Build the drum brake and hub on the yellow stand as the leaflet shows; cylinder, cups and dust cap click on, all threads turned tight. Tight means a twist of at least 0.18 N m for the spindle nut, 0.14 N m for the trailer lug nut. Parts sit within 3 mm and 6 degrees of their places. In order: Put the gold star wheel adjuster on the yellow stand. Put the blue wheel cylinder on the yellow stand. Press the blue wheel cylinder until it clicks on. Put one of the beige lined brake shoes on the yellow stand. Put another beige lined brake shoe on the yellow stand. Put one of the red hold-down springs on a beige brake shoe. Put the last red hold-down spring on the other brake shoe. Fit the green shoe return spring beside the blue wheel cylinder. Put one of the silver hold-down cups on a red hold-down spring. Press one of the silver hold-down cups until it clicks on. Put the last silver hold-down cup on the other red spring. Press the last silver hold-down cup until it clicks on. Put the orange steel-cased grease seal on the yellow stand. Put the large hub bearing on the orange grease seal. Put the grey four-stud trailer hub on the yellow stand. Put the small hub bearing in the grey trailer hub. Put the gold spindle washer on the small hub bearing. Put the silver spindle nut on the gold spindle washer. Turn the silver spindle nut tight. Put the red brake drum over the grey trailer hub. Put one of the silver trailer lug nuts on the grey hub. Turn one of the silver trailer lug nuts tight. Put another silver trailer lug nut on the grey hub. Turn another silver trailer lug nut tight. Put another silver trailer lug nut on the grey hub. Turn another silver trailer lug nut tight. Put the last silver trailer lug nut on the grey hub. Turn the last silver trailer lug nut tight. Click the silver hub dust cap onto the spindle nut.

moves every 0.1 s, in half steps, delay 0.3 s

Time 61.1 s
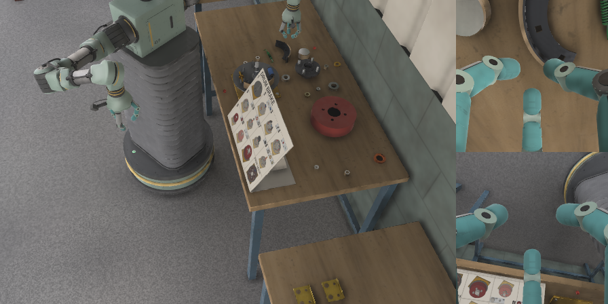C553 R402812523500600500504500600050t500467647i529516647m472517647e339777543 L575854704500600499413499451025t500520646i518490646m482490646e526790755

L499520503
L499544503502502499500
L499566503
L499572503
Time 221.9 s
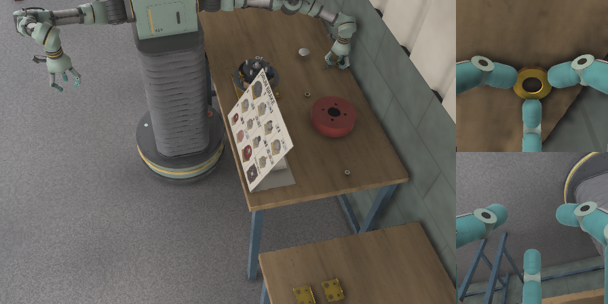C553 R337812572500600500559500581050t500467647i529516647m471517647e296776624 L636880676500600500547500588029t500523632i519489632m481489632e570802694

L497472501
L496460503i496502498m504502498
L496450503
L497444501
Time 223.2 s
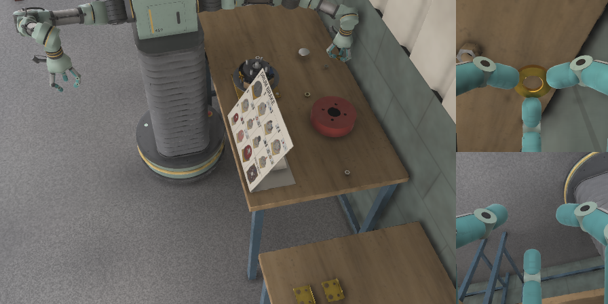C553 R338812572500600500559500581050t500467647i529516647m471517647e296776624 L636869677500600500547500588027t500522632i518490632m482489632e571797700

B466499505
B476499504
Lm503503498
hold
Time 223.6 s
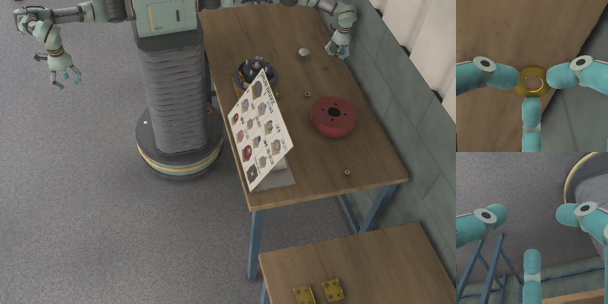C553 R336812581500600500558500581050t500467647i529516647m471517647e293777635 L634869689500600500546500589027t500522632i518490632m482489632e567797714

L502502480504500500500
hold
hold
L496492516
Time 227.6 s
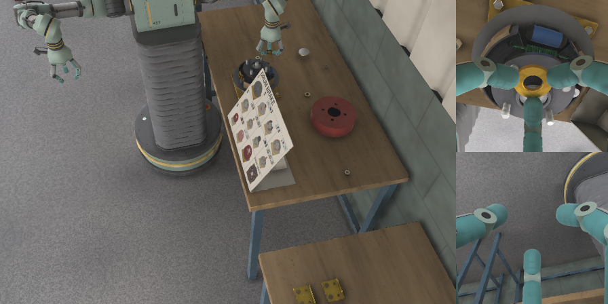C553 R335812584500600500558500582050t500467647i529516647m471517647e293776635 L543834645501600500583499444027t500522632i518490632m481490632e566788710

L481518494
hold
hold
hold
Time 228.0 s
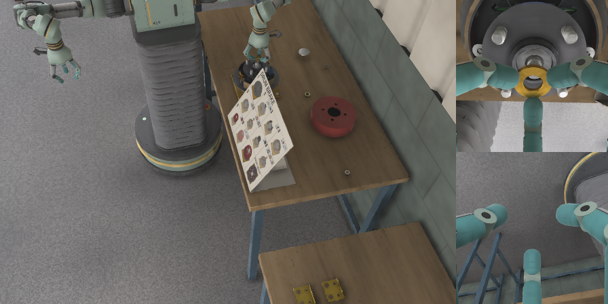C553 R335812584500600500558500582050t500467647i529516647m471517647e293776635 L532838638500600500569500427027t500522632i518490632m481490632e566786700

Lm505501497
hold
hold
L502498501
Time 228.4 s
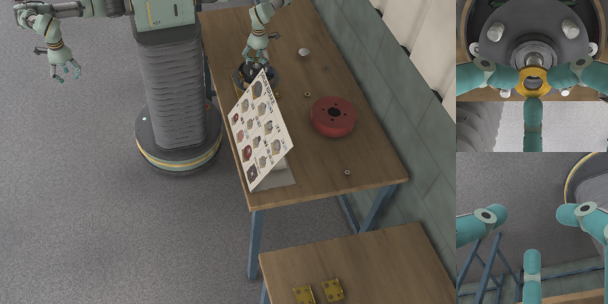C553 R335812584500600500558500582050t500467647i529516647m471517647e293776635 L531838638500600499568500426027t500522632i518490632m481490632e566786699

L504498502
hold
hold
hold
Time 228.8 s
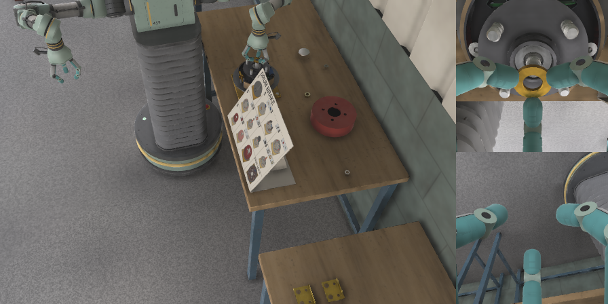C553 R335812584500600500558500582050t500467647i529516647m471517647e293776635 L531838638500600499568500426027t500522632i518490632m481490632e566786699

L500506500
L500512500m505501498
L499524502i496502498
L499530502502500501500
L499534502
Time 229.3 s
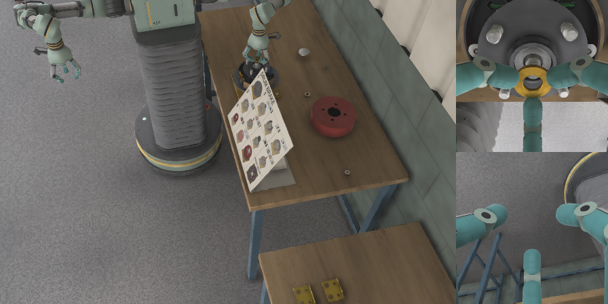C553 R335812584500600500558500582050t500467647i529516647m471517647e293776635 L531839638500600499568500426027t500522632i518490632m481490632e566786699

L499530502
L499520502
hold
hold
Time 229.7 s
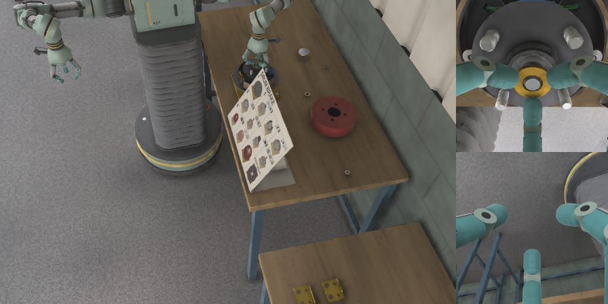C553 R335812584500600500558500582050t500467647i529516647m471517647e293776635 L531844638500600500568500426027t500522632i518490632m482490632e566788699

hold
L501496503t500498499i497502498m504500498
L501494503t500499500i499501500m501500500
L499488502t500501500i501500500m499500500
L499480502t500502500i502499500m497500500
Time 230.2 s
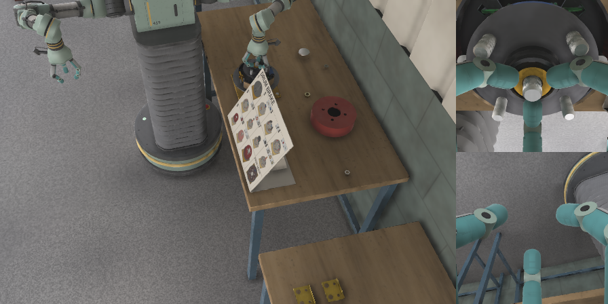C553 R335812584500600500558500582050t500467647i529516647m471517647e293776635 L531847638500600500568501426027t500522632i518490632m482490632e566789699

L499470502t500504500i504498500m496499500
L499460502t500504500i504497500m496497500
L499452502
L499450502
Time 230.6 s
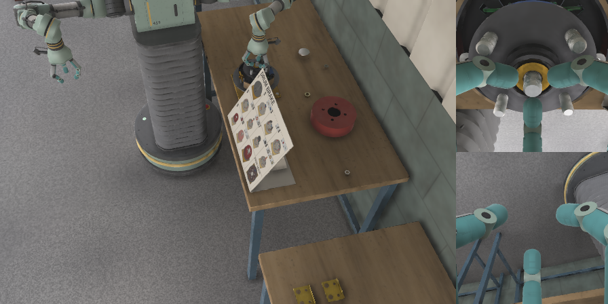C553 R335812584500600500558500582050t500467647i529516647m471517647e293776635 L531845638500600500568500426030t500524632i520489632m480490632e566788699

L501464503
L501480503
hold
hold
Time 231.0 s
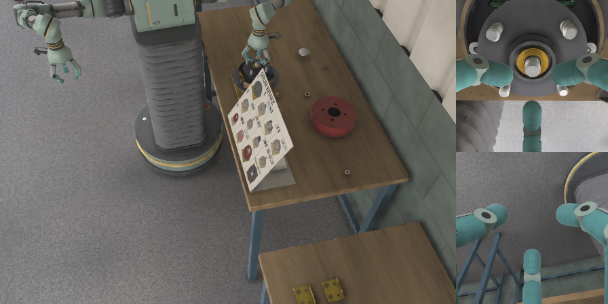C553 R335812584500600500558500582050t500467647i529516647m471517647e293776635 L531837638500600500568500426037t500527632i523487632m477487633e566786699

hold
Lt500500501i501500501
Lt500506506i506497506m494496506
Lt500523514i521488514m479488514
Lt500539514i532481514m468481514
Lt500541507i536479507m464479507
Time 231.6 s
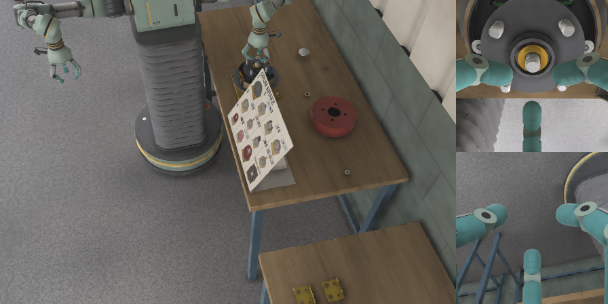C553 R335812584500600500558500582050t500467647i529516647m471517647e293776635 L531836638500600500568501426038t500528633i524487633m477487633e566785699

Lt500531500i528483500m471484500
Lt500517498
Lm493496499
hold
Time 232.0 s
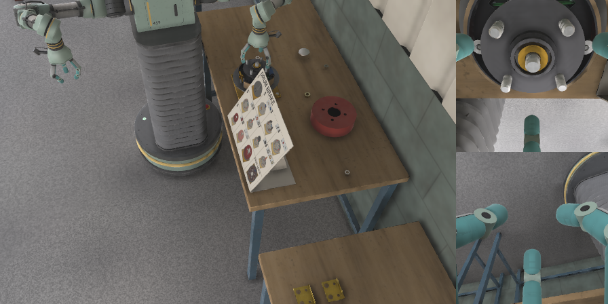C553 R335812584500600500558500582050t500467647i529516647m471517647e293776635 L531836638500600500568501426123t500571648i560465648m440465648e566785699

L502498501t500497500i498502500m503501500
L523492496500490500500t500486500i490506500m511506500
L550484488500476500500i490506500
L579484481498464499500t500490500i491506500m509505500
L595488476498458499500t500494500i491506500m509506500
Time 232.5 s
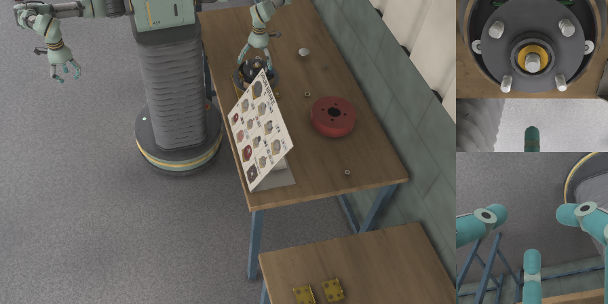C553 R335812584500600500558500582050t500467647i529516647m471517647e293776635 L531836638500600500568501426142t500581647i570459647m430459647e566785699

L602496476499456497500i490506500m510506500
L605502475501454498500t500496500i490505500m510505500e499496497
L603512474501454498500t500494500i490505500m510505500
L601520473498454499500t500492500i490506500m510506500
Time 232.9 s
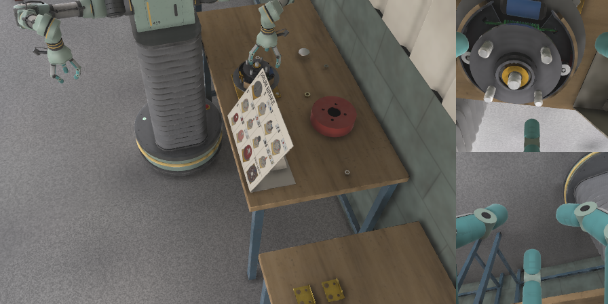C553 R335812584500600500558500582050t500467647i529516647m471517647e293776635 L542834635500600500579500439116t500566647i557467647m443467647e566785701

L595534476498454499500t500492500i490506500m510506500
L589548478498454499500t500492500i490506500m510506500
L586558481499454497500t500492500i490506500m510506500
L584562480499454497500t500491500i489506500m511506500
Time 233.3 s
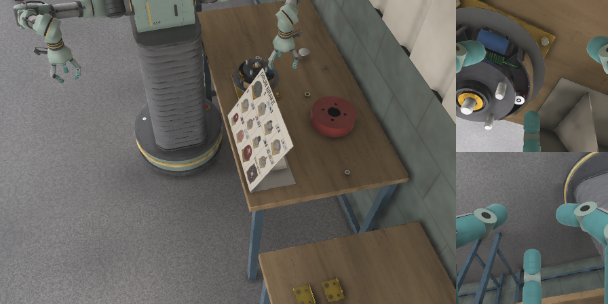C553 R335812584500600500558500582050t500467647i529516647m471517647e293777635 L562837629500600500594500466089t500558647i543475647m457475647e566786699

L582564479499454497500t500490500i489506500m511506500
L580564478498454499500t500488500i490506500m510506500
L576558482498456499500t500487500i495503500m505503500
L568552484498462499500t500487499i497502499m504502499
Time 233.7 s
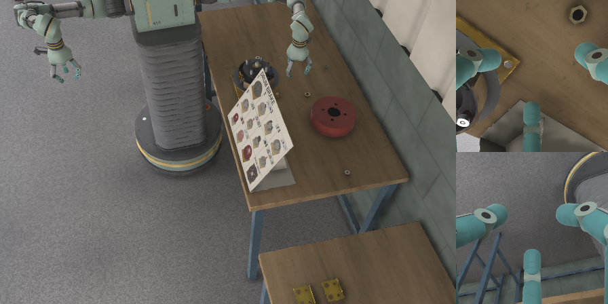C553 R335812584500600500558500582050t500467647i529516647m471517647e293777635 L576845626500600500600500490066t500548647i532481647m467481647e566788696

L546534491499474497500t500496499i495503499m505503499
L523518496501486498500t500486495i481511491m519511491
Lt500495500i500500501m500501500
Lt500487496i488507494m512507494
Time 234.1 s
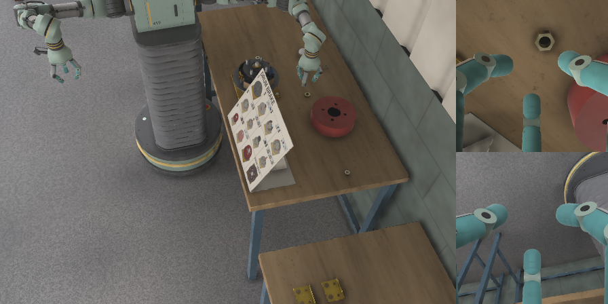C553 R335812584500600500558500582050t500467647i529516647m471517647e293777635 L589856622500600500599500516043t500533647i524486647m476486647e565793688

Lt500502502i509495504m491495504
hold
hold
hold
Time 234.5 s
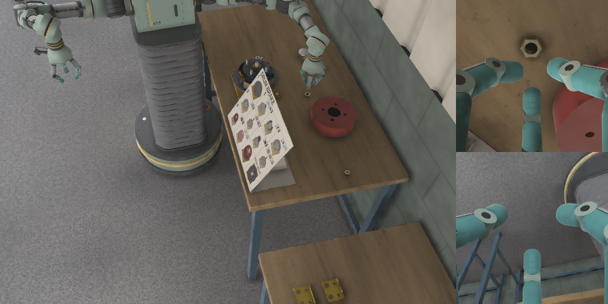C553 R335812584500600500558500582050t500467647i529516647m471517647e293777635 L592859621500600500597500523021t500522645i515492644m485492643e564794686

Li502499500
hold
hold
L496518503
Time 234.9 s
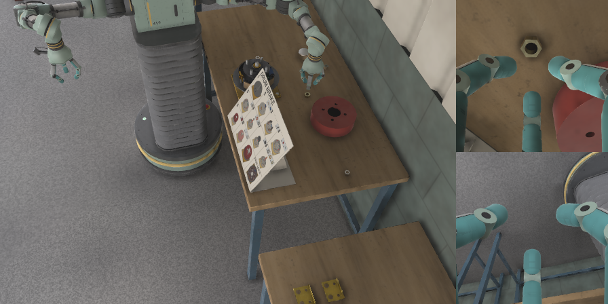C553 R335812584500600500558500582050t500467647i529516647m471517647e293777635 L592859621500600500597500522035t500526646i522487647m478488647e564794686

L496542503
L498566504
L499574502497502501500
L499568502
L498556504
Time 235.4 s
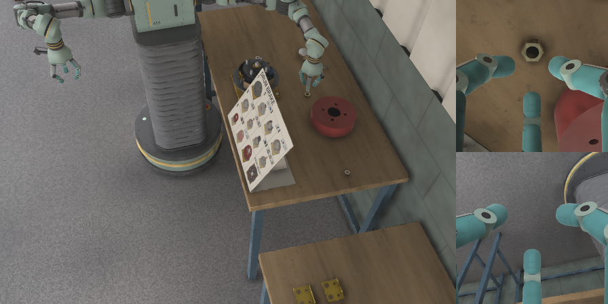C553 R335812584500600500558500582050t500467647i529516647m471517647e293777635 L592865621500600500597500522035t500526646i522487647m478487647e564797685

L498532504
L498514504
hold
hold
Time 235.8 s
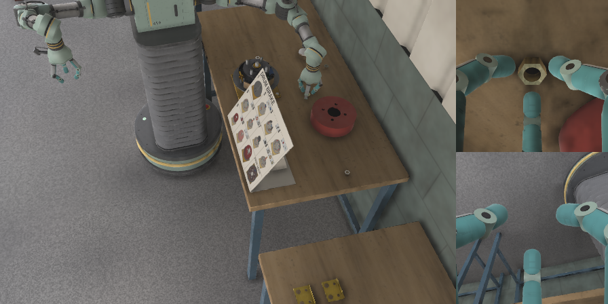C553 R335812584500600500558500582050t500467647i529516647m471517647e293777635 L592875621500600500598500522035t500526646i522487647m478487647e564801685

hold
Lt500495500i496502500m504502500
hold
Lt500495500i496502500m505502500
Lt500495500i496503500m505503500
Lt500495500i496503500m504503500
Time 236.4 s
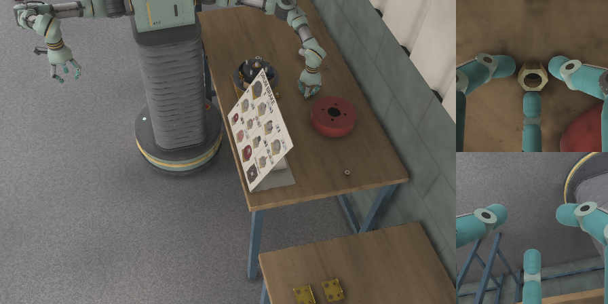C553 R335812584500600500558500582050t500467647i529516647m471517647e293777635 L592876621500600499598500522034t500525646i522488647m479488647e563802685

Lt500495500i496503500m505503500
Lt500499499i498501499m502501499
Lt500493496i490505494m510506494
Lt500486492i482510489m518511488
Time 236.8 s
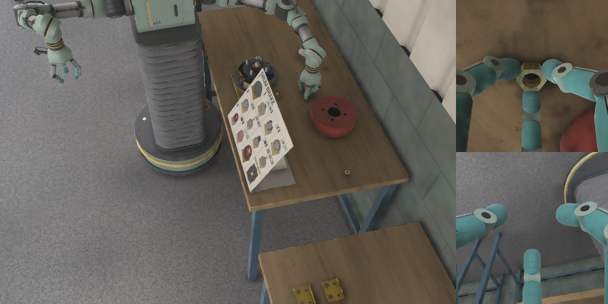C553 R335812584500600500558500582050t500467647i529516647m471517647e293777635 L592876621500600499598500522022t500518647i517491647m484490647e564802685

Lt500482491i477513486m523514485
L499492502i478512487m522513486
L499486502
L499476502i479512487
